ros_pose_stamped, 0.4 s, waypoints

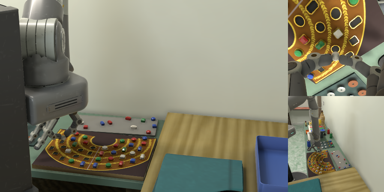R 309 296 65, 0 0 -100, -99 10 0, 12, tips 0 -20 158, 30 118 163, 0 16 160, -30 118 163. Base. Camera -590 -1088 892, 64 67 -37, 73 -68 2
pose: {position: {x: 0.3087, y: 0.2956, z: 0.0650}, orientation: {x: 0.669, y: -0.743, z: 0.000, w: 0.001}}
gripper: {position: 0.0124}
thumb: {thumb_x: 0.0000, thumb_y: -0.0198, thumb_z: 0.1578}
index: {index_x: 0.0303, index_y: 0.1182, index_z: 0.1627}
middle: {middle_x: 0.0000, middle_y: 0.0159, middle_z: 0.1602}
ring: {ring_x: -0.0303, ring_y: 0.1182, ring_z: 0.1627}
base: {forward: 0.0000, left: 0.0000, turn_left: 0.000}

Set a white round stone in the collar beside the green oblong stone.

pose: {position: {x: 0.3093, y: 0.2957, z: 0.0408}, orientation: {x: 0.670, y: -0.743, z: 0.000, w: 0.002}}
gripper: {position: 0.0094}
thumb: {thumb_x: 0.0000, thumb_y: -0.0192, thumb_z: 0.1575}
index: {index_x: 0.0303, index_y: 0.1205, index_z: 0.1608}
middle: {middle_x: 0.0000, middle_y: 0.0139, middle_z: 0.1593}
ring: {ring_x: -0.0303, ring_y: 0.1205, ring_z: 0.1608}
